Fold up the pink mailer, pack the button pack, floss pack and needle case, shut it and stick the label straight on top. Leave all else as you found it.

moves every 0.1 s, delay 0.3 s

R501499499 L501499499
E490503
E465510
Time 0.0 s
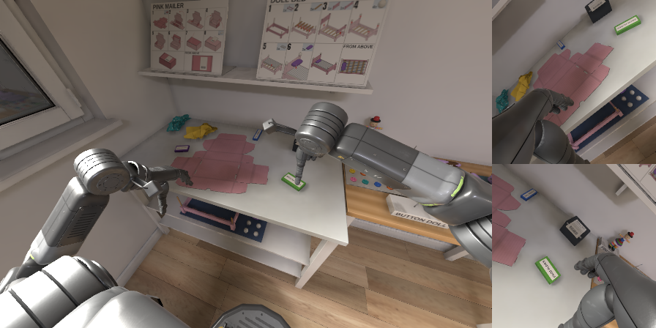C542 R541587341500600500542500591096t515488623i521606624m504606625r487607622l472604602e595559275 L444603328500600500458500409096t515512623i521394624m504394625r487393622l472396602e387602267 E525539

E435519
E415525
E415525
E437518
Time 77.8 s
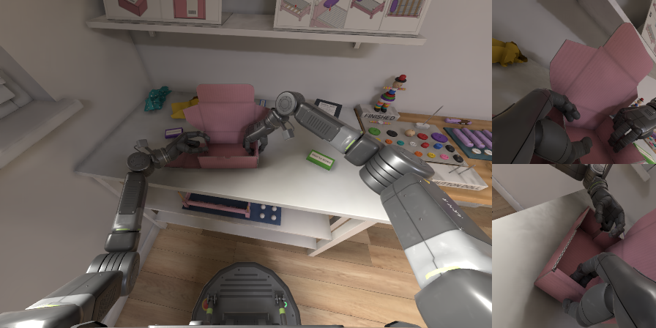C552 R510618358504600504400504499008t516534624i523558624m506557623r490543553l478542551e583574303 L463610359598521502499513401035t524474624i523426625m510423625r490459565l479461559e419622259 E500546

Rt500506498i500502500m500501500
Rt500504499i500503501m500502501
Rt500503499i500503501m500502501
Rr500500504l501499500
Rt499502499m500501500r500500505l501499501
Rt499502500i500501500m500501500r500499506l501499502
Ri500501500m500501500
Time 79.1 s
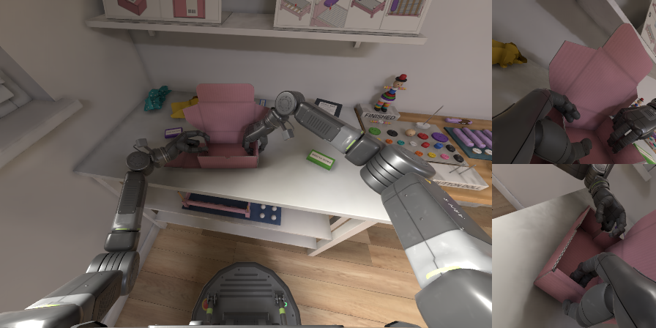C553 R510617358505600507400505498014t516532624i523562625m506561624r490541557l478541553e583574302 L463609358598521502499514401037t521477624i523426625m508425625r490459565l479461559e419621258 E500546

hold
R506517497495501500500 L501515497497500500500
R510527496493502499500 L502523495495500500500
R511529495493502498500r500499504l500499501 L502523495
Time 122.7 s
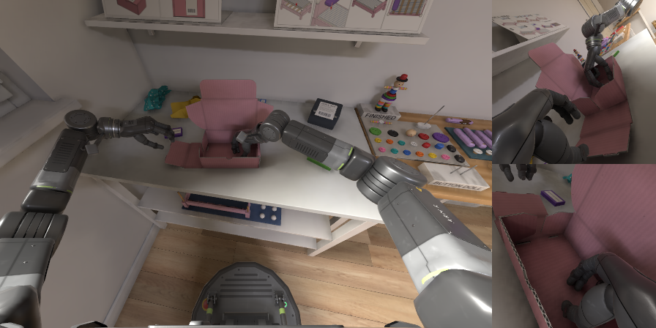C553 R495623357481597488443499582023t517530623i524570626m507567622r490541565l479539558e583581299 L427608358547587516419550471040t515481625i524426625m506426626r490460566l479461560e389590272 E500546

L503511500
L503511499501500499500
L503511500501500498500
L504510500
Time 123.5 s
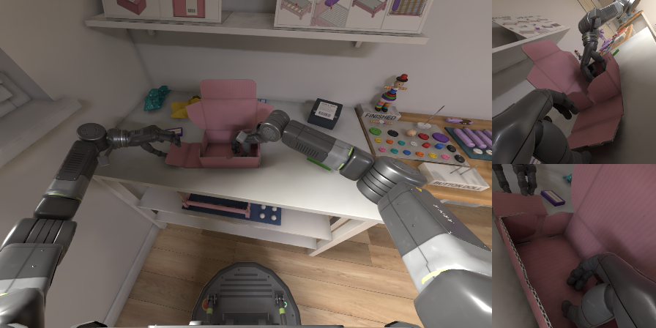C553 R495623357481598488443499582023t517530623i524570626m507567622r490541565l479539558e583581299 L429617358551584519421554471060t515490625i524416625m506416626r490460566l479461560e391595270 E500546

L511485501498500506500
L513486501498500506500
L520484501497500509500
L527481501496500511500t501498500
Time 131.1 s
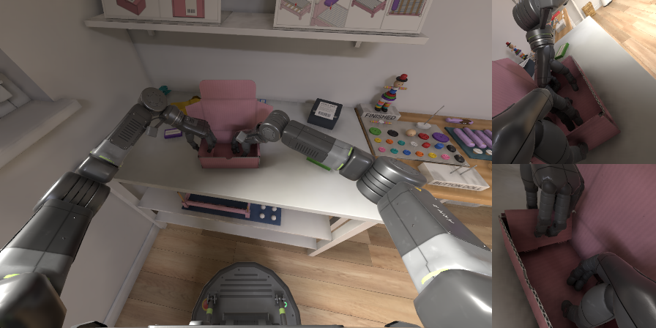C553 R495623357481597488443499582023t517530623i524570626m507567623r490541565l479539558e583581299 L463614356510599500401510500024t516478624i524440625m506439625r490460563l478460557e405584291 E500546

Lt500494499
Rt499499500 Lt500492499i499507499m500506499r499499499l501500499
Rr500500501l500500501 Lt500490498i499507498m500507497
Rt499499500m499503501 Lt501488498i499507498m500507497
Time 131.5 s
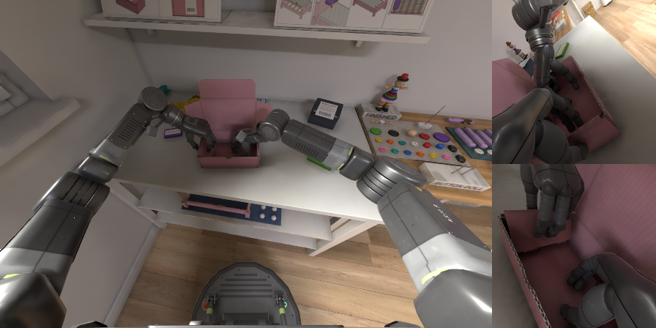C553 R495622357481597488443499582029t516525625i524570626m507568624r490541565l479539558e583580298 L463614356510599500401510500021t516478624i524442625m506442625r490460563l478460557e405584290 E500546

R502506498499500499500t500499500 L500499499t501487498i499507498m500507498r500500499
R503513496498500497500 L498499498t501486497i499508498m500507497l500500499
R504516495t500499500m500504502 L497500497t501485497i498510498m499509497r500500499
R504517496498500497500 L498500498t501484496i498511496m499511495r500499499
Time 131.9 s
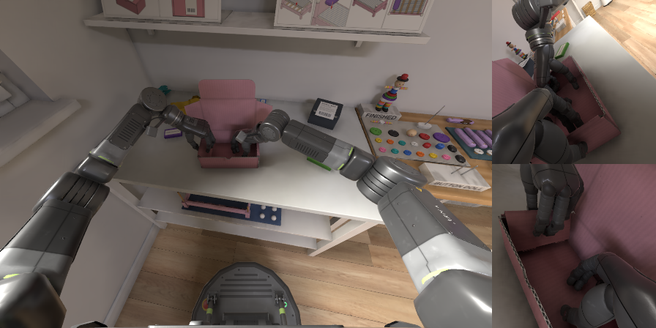C553 R495622357481597488443499582030t515524625i524570626m506569624r490541566l479539559e583580298 L463614356510599500401510500017t515476624i523445625m506445625r490459562l479460556e405584290 E500546

Lt502484496i498512496r500499498l500500499
Rt500497501m499503504 Lt502483495i497512495m499512494r500499498l500499498
Lt502482495r500499497
Lt502485496i497511496m499510495l501499498
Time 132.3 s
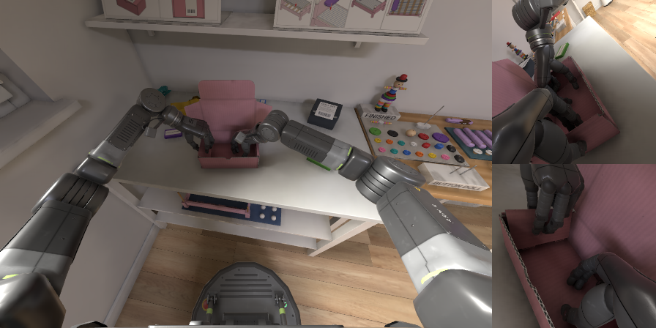C553 R494623357483598488443499582030t515525624i524570626m507570623r490541566l479539559e582581299 L462614356511599501401511500014t515474624i524446626m507446626r490459561l478460555e405584290 E500546

Rt500497500m499504504 Lt503484496r500499498
Rm499505504 L498500499500500499500t503478493i497514494m498513493r500500499l500500499
L497500499t503477493m498514493
Rt499497501m499506505 L496500499500500499500t503476493i496515494
L496499499499500499500t504476492i496516493m500515491
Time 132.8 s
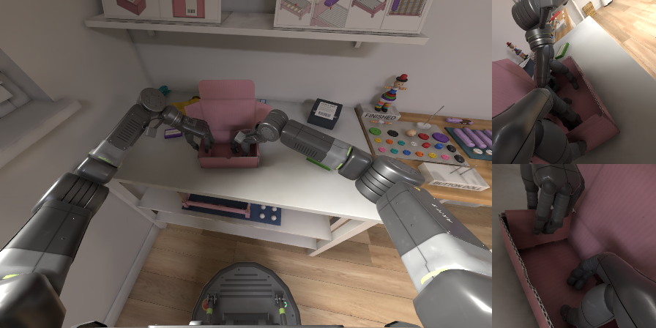C553 R494623357483598489443499582030t515524624i524570626m507569624r490541566l479539559e582581299 L462614356511599501401511500013t515474624i524446626m507446626r490457557l479459552e405584290 E500546

Rm498507505 L495500499499500499500t504476492i497517493m498516491
L495500500500500499500i497518492m500517490
R505517496m499508505 Lt505475491i496519492
Rt500496500m499508505 Lt504475491i497520491m498519489
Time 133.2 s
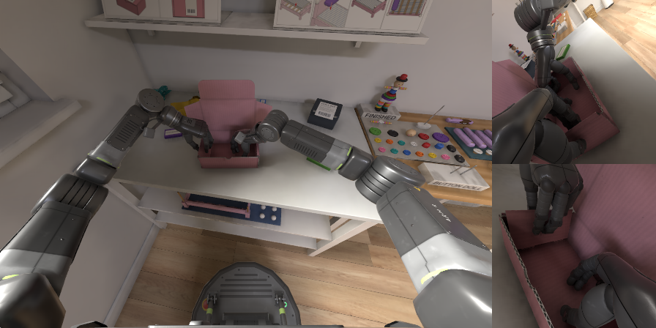C553 R494623357482598489443499582030t515524624i524570626m507568624r490541566l479539559e582581299 L461614356513599500401513500012t515472624i522445627m504445627r490458557l478459552e404585290 E500546

Rm499509505 Lt504474490
Lt502473489m496519488
Lt502471489r500499499
Rm499510506 L496502498499500499500t502475491i492517492m498517490l500499499
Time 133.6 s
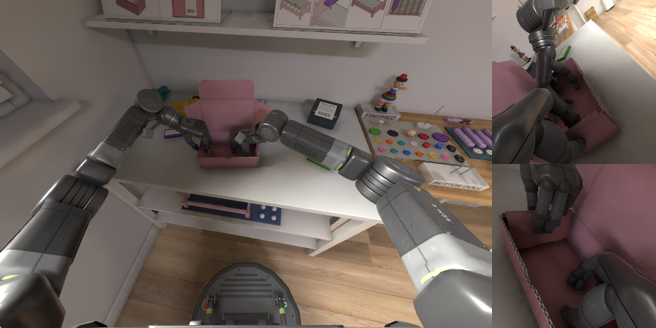C553 R494623357482598489442498582031t515523624i524570626m506569624r490541566l479539559e582581299 L461614356515599501401515500010t517472623i527446626m507446626r490458557l478459552e404585289 E500546

L495507498499500496500t502478493i493516493m497516491
L495511498500500496500t502481494i493514494m498514492
Rt500502500m498511505 L495513498499501498500t501482495
L496516498499501499500t501485496m496513493
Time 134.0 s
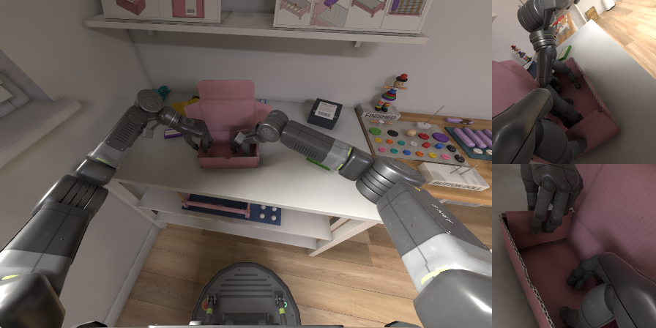C553 R494623357482598489442498582033t515522624i524570626m506569624r490541566l479539559e582581299 L461614356515599501401515500010t517472624i528447626m507447626r490457557l478459552e404585289 E500546

L497518498t500486496i495512495m496511494
Rt500501500 L497518499t500487497
Rm499510505 Lt501488497i497509496m501509496
L498514500498500500500t501490497m500508496
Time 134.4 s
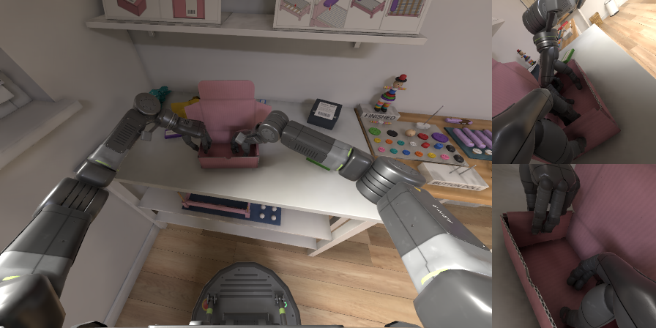C552 R494623357482598490443498582033t515522624i524570626m506570625r490541566l479539559e582581300 L461615357521598501402521500008t516470623i526447626m507447626r490457556l478458551e404587289 E500546

hold
L499513500
Rm500510505
Rm500510504 L499513500t501491498i498508497
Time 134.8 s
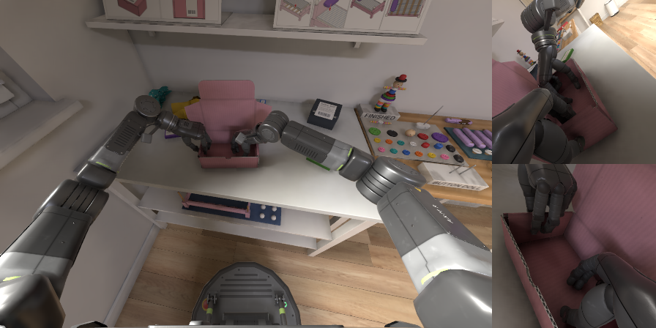C552 R494623358482598490443498582032t515523624i524570626m506571625r490541566l479539559e583581300 L460616357521598502402521500004t515468622i524449625m506449625r490457556l478458551e404588289 E500546

L499516500t501492498m501507497
L498519500t501492499
L497521499t501493499i497507497
L497523499498499501500
L497524499r500501500
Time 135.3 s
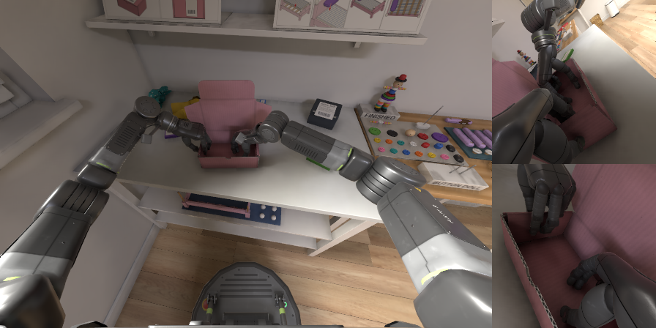C552 R494623357482598490443498582033t515523624i524570626m506571625r490541566l479539559e583581300 L460617357522598502402522500004t515468622i524449625m506449624r490456556l478458551e404588289 E500546

Rm499508505 Lm499505498
Li499506498
hold
Rm499508505
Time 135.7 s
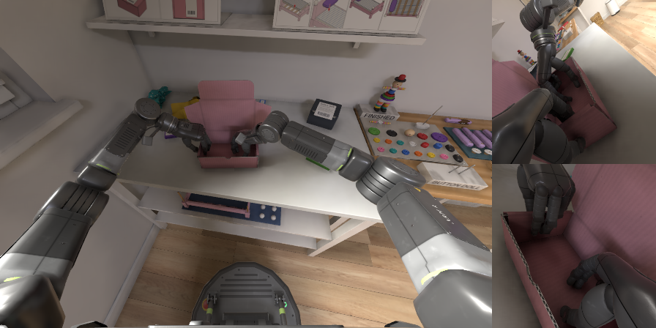C552 R494623358482598490443498582033t515523624i524570626m507572625r490541566l479539559e582581300 L460618357522598503402522500005t515470623i523450625m507450624r490456556l478458551e403589288 E500546

Rm499508505
hold
R503513499t500495500i500506500m498513504 L497519499t500496499i499503499m499503499
R503504499496500498500t500493500i500508500m498517504 L497516499497500500500t500499500i500501500m500501500r500500501
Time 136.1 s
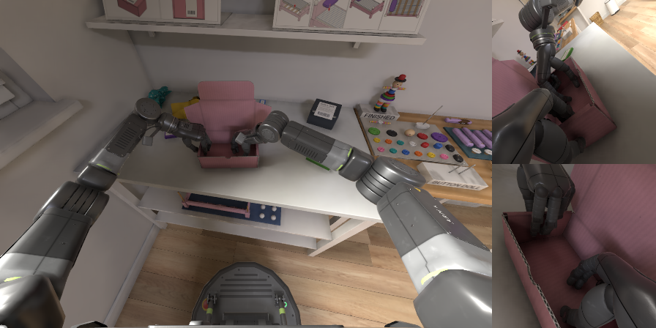C552 R494623358482598490443498582033t515523624i524570626m507571625r490541566l479539559e582581300 L460618357521598504402521500005t515470623i524450625m507450624r490456556l478458551e403589288 E500546

R502494499497500499500m498518503 L498512499498500500500t500501500i500499500m500499500
R501485500499500499500m498517502 L498508498t500501500i500498500m500498500
R499477500500500500500m499509500 L499504498499499500500t500502500i500497500m500498500
R499473500501500501500m501493498 L500500498t500503500m500497500
